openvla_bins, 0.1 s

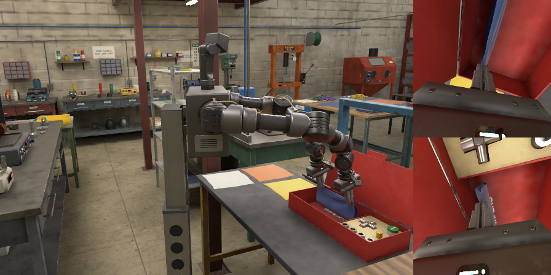R 648 288 1460, 25 91 33, -90 34 -27, 2. L 579 245 1631, 25 91 32, -90 34 -27, 2. Base. Camera 773, -3 -97 -25

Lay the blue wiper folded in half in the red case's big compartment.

123 133 127 127 128 130 0 123 133 127 127 128 130 2 128 128 128
